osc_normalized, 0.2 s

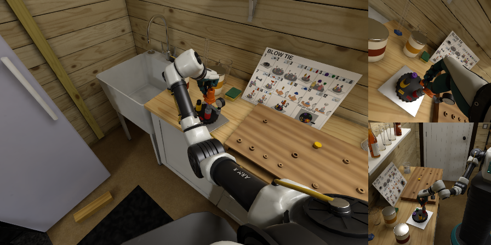R 592 -336 1099, 4 -12 -99, 42 -90 12, 3, tips 15 37 124, 24 52 125, 6 57 125, -10 43 56, -22 42 51. Base. Head -21 48. Camera 66 -31 1548, 62 -24 -75, -36 -93 0

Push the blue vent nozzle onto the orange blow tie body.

[-0.002, 0.003, -0.020, 0.000, 0.000, 0.000, 1.00, 0.006, 0.040, -0.020, -0.007, -0.023, -0.009, -0.002, -0.020, -0.008, 0.000, 0.000, 0.000, 0.000, 0.000, 0.000, 0.000, 0.000, 0.000, 0.000, 0.000]
